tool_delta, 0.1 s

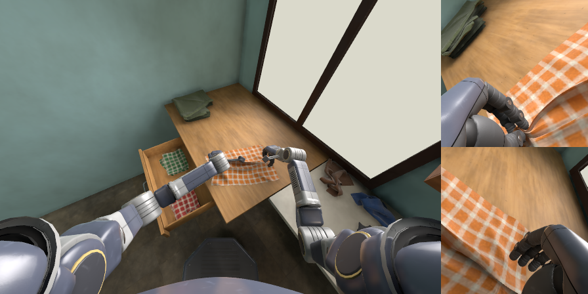R 262 699 453, 0 100 2, -19 -2 98, 52, tips 15 13 124, 21 81 125, 4 81 126, -13 80 121, -28 83 109. L -7 704 425, -1 100 1, 14 2 -99, 0, tips 15 -41 123, 25 -51 125, 6 -52 124, -10 -43 56, -22 -41 51. Base. Head 0 52. Camera 1507, 0 79 61, 100 0 0

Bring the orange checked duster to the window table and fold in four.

R499501502500500500498t500503500i500499500m500499500r500497500l500497500 Lt505468483i494518491m499516490r500500500l501500501 B500500500
